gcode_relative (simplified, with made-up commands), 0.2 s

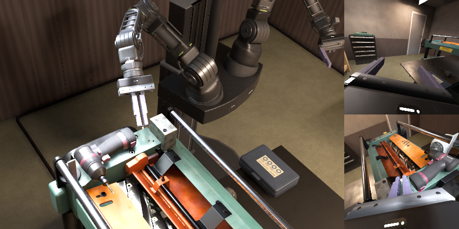R 168 -659 234, 67 -43 -60, -55 -83 -2, 9. L 455 276 128, 76 -63 -14, -65 -75 -15, 110. Camera 858 -1438 1269, -43 58 -69, 76 64 7

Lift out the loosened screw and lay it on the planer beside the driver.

T1 G91 G1 X1.4 Y0.6 Z-22.4 A-0.7 B-0.4 C2.9 S6.0
